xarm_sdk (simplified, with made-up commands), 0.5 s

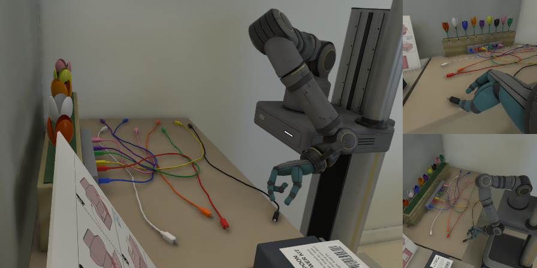R 308 312 33, 48 60 -64, 78 -63 0, 10, tips 12 23 105, 13 56 105, 6 37 62. Base. Camera 740 908 413, -34 -88 -33, -94 33 10
arm.set_servo_cartesian([307.8, 311.6, 32.7, -179.7, -50.1, 50.9])
arm.set_gripper_position(109)
arm.move_thumb(12.5, 23.4, 104.7)
arm.move_index(13.0, 55.6, 105.5)
arm.move_middle(5.6, 37.0, 62.1)
base.move(0.0, 0.0, 0.0)

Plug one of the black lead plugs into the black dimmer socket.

arm.set_servo_cartesian([323.6, 330.9, 10.4, -180.3, -49.8, 50.7])
arm.set_gripper_position(111)
arm.move_thumb(12.7, 23.5, 104.7)
arm.move_index(13.0, 55.9, 105.6)
arm.move_middle(5.6, 37.0, 62.3)
